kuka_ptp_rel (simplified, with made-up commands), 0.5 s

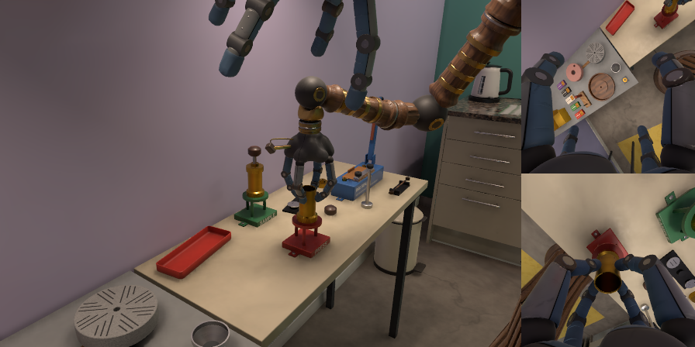R joints 34 30 -79 105 31 -108 146, 549 -16 165, 0 0 -100, -3 -100 0, 42, tips 0 -31 179, 31 0 178, 0 30 178, -31 -1 178. L joints -17 99 74 147 -90 -110 -42, 397 473 585, 43 -4 -90, -7 -100 1, 195, tips 0 110 179, 110 0 179, 0 -110 179, -110 0 179. Torso joints 561. Base. Camera 169 958 627, 44 -82 -36, -88 -47 -1

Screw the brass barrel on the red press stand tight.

R: PTP_REL {A1 0.47, A2 1.33, A3 -1.55, A4 -0.06, A5 1.54, A6 0.89, A7 -3.16}
R: GRIP(53.5)
R: SET_thumb({thumb_x 0.0, thumb_y -9.4, thumb_z 1.4})
R: SET_index({index_x 10.7, index_y 0.1, index_z 1.7})
R: SET_middle({middle_x 0.3, middle_y 11.5, middle_z 1.7})
R: SET_ring({ring_x -9.8, ring_y -0.1, ring_z 1.4})
L: PTP_REL {A1 -0.07, A2 -0.02, A3 0.00, A4 -0.07, A5 0.03, A6 0.01, A7 0.14}
